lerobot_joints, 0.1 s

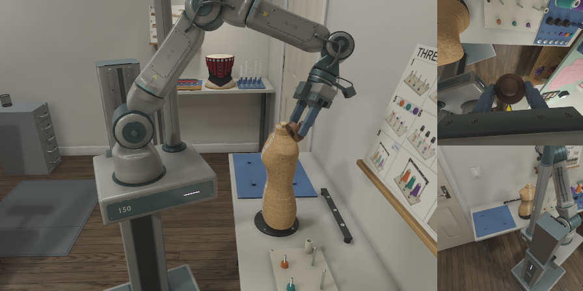R joints -84 31 -31 84 -7 90 -24, 335 375 428, 10 -52 -85, 97 -13 20, 55. Torso joints 600. Base. Camera 966 -104 740, -84 35 -42, 39 92 -2
{"j1.pos": -83.9, "j2.pos": 31.5, "j3.pos": -31.4, "j4.pos": 84.5, "j5.pos": -7.4, "j6.pos": 90.3, "j7.pos": -24.4, "grip.pos": 50, "t1.pos": 600.4, "forward.pos": 0.0, "left.pos": 0.0, "turn_left.pos": 0.0}

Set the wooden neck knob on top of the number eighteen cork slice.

{"j1.pos": -84.1, "j2.pos": 29.2, "j3.pos": -30.7, "j4.pos": 86.5, "j5.pos": -6.5, "j6.pos": 87.2, "j7.pos": -25.0, "grip.pos": 42, "t1.pos": 600.4, "forward.pos": 0.1, "left.pos": 0.0, "turn_left.pos": 0.0}
